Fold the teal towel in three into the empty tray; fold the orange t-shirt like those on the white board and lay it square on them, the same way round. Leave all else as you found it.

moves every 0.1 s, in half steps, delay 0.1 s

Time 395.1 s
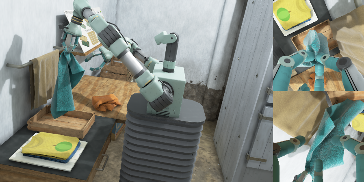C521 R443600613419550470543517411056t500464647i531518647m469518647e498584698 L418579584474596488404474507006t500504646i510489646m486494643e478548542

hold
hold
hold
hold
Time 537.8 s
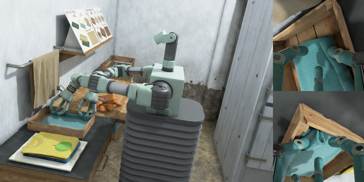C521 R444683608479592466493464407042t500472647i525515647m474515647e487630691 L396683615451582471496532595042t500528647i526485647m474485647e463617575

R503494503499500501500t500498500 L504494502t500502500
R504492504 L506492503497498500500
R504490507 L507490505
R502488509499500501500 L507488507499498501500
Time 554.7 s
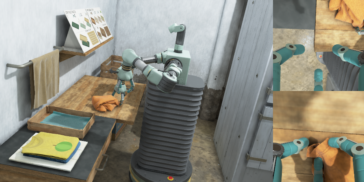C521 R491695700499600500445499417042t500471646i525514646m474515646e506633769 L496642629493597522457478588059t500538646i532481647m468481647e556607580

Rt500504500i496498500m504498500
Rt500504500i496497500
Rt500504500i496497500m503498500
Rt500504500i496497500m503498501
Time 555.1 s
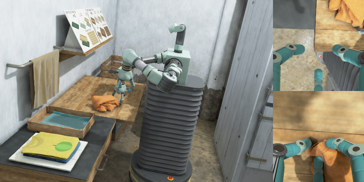C521 R491695700499600500445499417031t500477646i520511646m478513646e506633769 L496642629493597522457478588059t500538646i532481647m468481647e556607580

Rt500504500i496498500
Rt500504500i496498500m503498500
Rt500504500i496498500m504498500
Rt500504500i496497500m504498500
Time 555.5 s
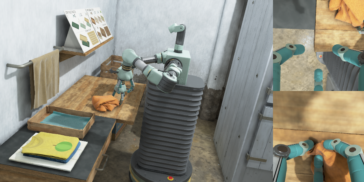C521 R491695700499600500445499417024t500481646i516509647m480511646e506633769 L496642629493597522457478588059t500538646i532481647m468481647e556607580

Rt500504500i495497500
Rt500504500m504498500
Rt500505500i495497499
Rt500505500i494497499m504498500
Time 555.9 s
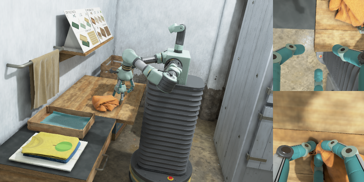C521 R491695700499600500445499417016t500486647i512507647m483510646e506633769 L496642629493597522457478588059t500538646i532481647m468481647e556607580

Rt500505500
Rt500505500i494497499m504498500
Rt500506500i494496499m504498500
Rt500506499i498498499m502499500
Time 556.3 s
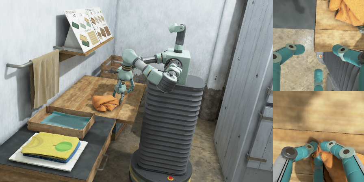C521 R491695700499600500445499417010t500490648i510506648m485509647e506633769 L496642629493597522457478588059t500538646i532481647m468481647e556607580

Rt500504498i495497497
Rt500513492i483489489m515492492
Rt500522486i471482479m526485483
Rt500527481i466479469m531482475
Ri466479470m530483476
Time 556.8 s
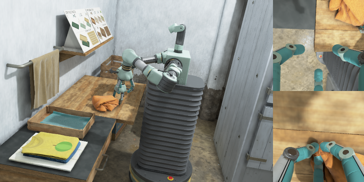C521 R491695700500600500445500417004t500493647i508506647m489506645e506633769 L496642629493597522457478588059t500538646i532481647m468481647e556607580

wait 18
R503490503
R501476504
R500460503
R499448501
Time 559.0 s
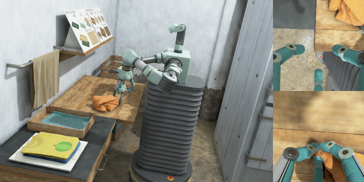C521 R491693700500600500445500417004t500493647i508506647m489506645e505631769 L496642629493597522457478588059t500538646i532481647m468481647e556607580

R499438501
R497430503
R498424504
R498418504
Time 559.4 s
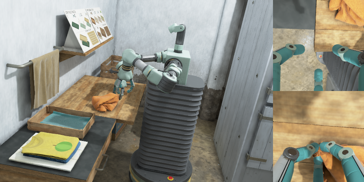C521 R490684700500600500445500417004t500493647i508506647m489506645e504626770 L496642629493597522457478588059t500538646i532481647m468481647e556607580

R498414504500498500500
R498412504501496501500
R500412506501494501500
R502412509501490504500
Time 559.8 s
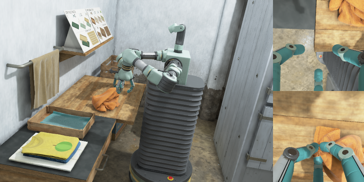C521 R489667701499600500446500416004t500493647i508506647m489506645e503612770 L496642629493597522457478588059t500538646i532481647m468481647e556607580

R502414511501490504500
R502416514501488504500
R501420516500490503500
R501424516500490503500
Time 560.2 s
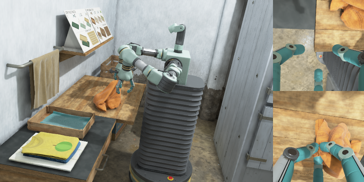C521 R489654702497600501451499413004t500493647i508506647m489506645e503603771 L496642629493597522457478588059t500538646i532481647m468481647e556607580

R502432514500492503500
R502440514501492501500
R504450513501494501500
R504460510
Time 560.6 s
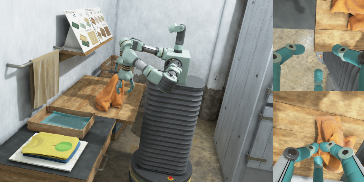C521 R489640705496600501456499410003t500493647i508506647m489506645e505592773 L496642629493597522457478588059t500538646i532481647m468481647e556607580

R503476506500498503500
hold
hold
hold
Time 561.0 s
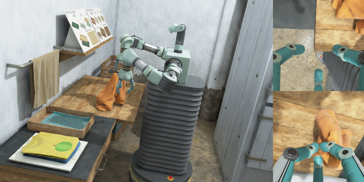C521 R489637706495600501458499409003t500493647i508506647m489506645e505590773 L496642629493597522457478588059t500538646i532481647m468481647e556607580

hold
hold
hold
hold
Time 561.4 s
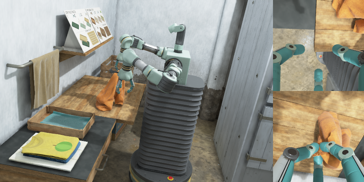C521 R489637706495600501458499409003t500493647i508506647m489506645e505590773 L496642629493597522457478588059t500538646i532481647m468481647e556607580

R503498503
hold
hold
hold
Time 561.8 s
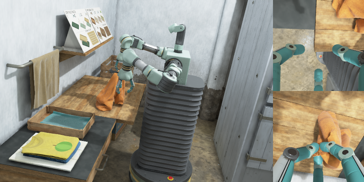C521 R489637706495600501458499409003t500493647i508506647m489506645e505590773 L496642629493597522457478588059t500538646i532481647m468481647e556607580

R504498502
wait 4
R503486506500498503500
R501474510500496506500
R501460513500496508500
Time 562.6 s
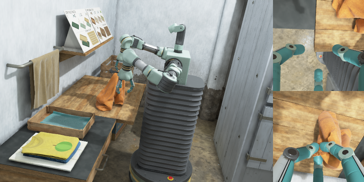C521 R489636706494600501458498409003t500493647i508506647m489506645e506589774 L496642629493597522457478588059t500538646i532481647m468481647e556607580

R501454516498496510500
R501446518498494513500
R500438521499492514500
R499430523499492517500
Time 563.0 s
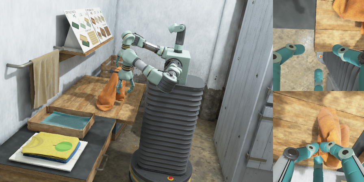C521 R488629708489599500461496408003t500493647i508506647m489506645e507584776 L496642629493597522457478588059t500538646i532481647m468481647e556607580

R499426525499492517500
R499422525499492520500
R499416528499492520500
R499412528499490523500
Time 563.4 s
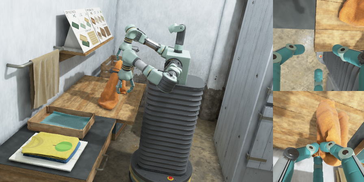C521 R487617712478598499466491406003t500493647i508506647m489505645e510575781 L496642629493597522457478588059t500538646i532481647m468481647e556607580

R500410530499490523500
R499408528499488523500
R497406530499490523500e530454524
R497404530500490524500
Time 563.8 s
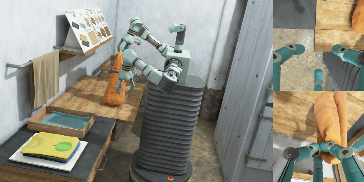C521 R486599718464593496475486404003t500493647i508506647m489505645e518562787 L496642629493597522457478588059t500538646i532481647m468481647e556607580

R499406531503490524500
R499406528503490524500
R499408528503490524500
R499410528503490524500
